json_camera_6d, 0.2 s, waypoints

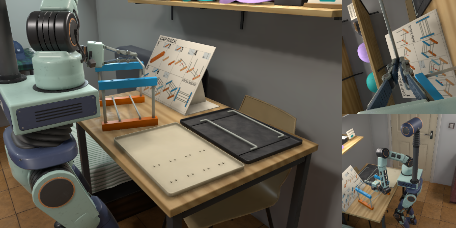R -161 -238 1287, 96 1 29, -11 93 34, 6. Base. Camera 498, 0 -93 -37
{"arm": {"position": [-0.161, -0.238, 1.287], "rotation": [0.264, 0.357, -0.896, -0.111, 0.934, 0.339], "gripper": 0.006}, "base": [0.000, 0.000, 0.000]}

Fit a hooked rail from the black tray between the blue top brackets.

{"arm": {"position": [-0.161, -0.237, 1.288], "rotation": [0.263, 0.358, -0.896, -0.112, 0.934, 0.340], "gripper": 0.000}, "base": [0.000, 0.000, 0.000]}
